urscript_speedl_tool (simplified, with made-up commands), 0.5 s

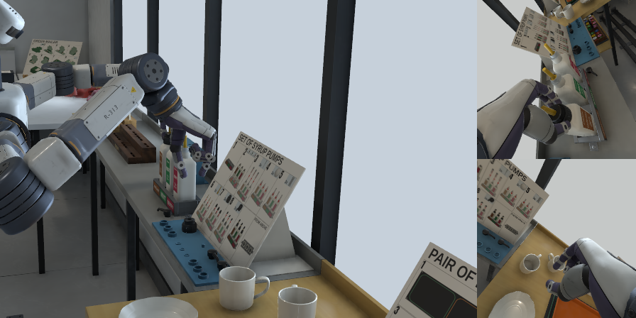R -77 346 1235, 0 100 1, 93 0 37, 11, tips 15 28 124, 15 65 125, 7 43 74, -10 40 66, -22 39 59. L -206 465 2054, 0 100 0, -61 0 79, 31, tips 22 -25 124, 23 -72 125, 5 -70 125, -10 -43 56, -22 -42 51. Base. Camera 659, 1 25 97, 100 -4 0

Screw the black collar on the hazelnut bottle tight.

right: speedl(in_tool([0.000, 0.000, 0.000, 0.00, 0.00, 0.00]), a=5)
right: rq_move(224)
right: set_thumb([0.000, 0.000, 0.000])
right: set_index([0.000, 0.000, 0.000])
right: set_middle([0.000, 0.000, 0.000])
right: set_ring([0.000, 0.000, 0.000])
right: set_little([0.000, 0.000, 0.000])
left: speedl(in_tool([0.000, 0.000, 0.000, 0.00, 0.00, 0.03]), a=5)
left: rq_move(209)
left: set_thumb([0.018, 0.082, 0.038])
left: set_index([0.001, -0.041, 0.012])
left: set_middle([-0.002, -0.035, 0.016])
left: set_ring([0.000, 0.000, 0.000])
left: set_little([0.000, 0.000, 0.000])
set_base([0.000, 0.000, 0.000])
